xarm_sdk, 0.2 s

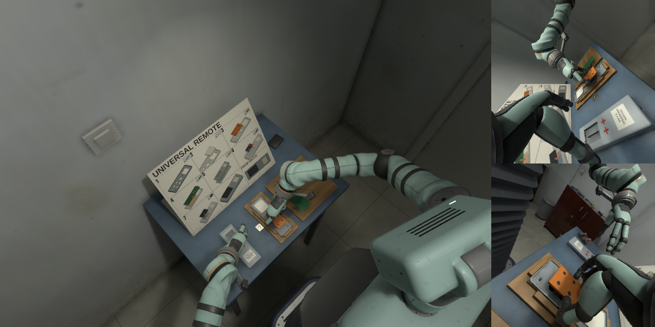R 416 -53 29, -7 0 -100, 0 100 0, 22, tips 13 15 91, 13 62 92, 5 37 54. L 432 111 81, 29 -10 -95, -31 93 -19, 81, tips 13 10 103, 18 -89 104, 3 -89 105. Base. Camera 165 281 1126, 39 -32 -86, -68 -73 -3
right.set_servo_cartesian([416.5, -52.9, 29.2, 179.7, -4.0, -179.8])
right.set_gripper_position(235)
right.move_thumb(13.4, 15.0, 90.7)
right.move_index(13.5, 62.4, 92.0)
right.move_middle(5.4, 37.3, 54.1)
left.set_servo_cartesian([432.5, 111.2, 80.7, -168.6, 14.0, -158.6])
left.set_gripper_position(850)
left.move_thumb(12.7, 10.3, 103.3)
left.move_index(17.8, -89.0, 104.3)
left.move_middle(3.4, -89.5, 105.3)
base.move(0.0, 0.0, 0.0)

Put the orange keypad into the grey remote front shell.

right.set_servo_cartesian([416.6, -52.8, 25.7, 178.7, -3.8, -179.7])
right.set_gripper_position(75)
right.move_thumb(13.3, 18.0, 89.9)
right.move_index(13.6, 57.7, 90.7)
right.move_middle(5.4, 37.3, 54.0)
left.set_servo_cartesian([432.6, 111.2, 80.7, -168.6, 14.0, -158.6])
left.move_thumb(12.7, 10.2, 103.3)
base.move(0.0, -0.2, 0.0)
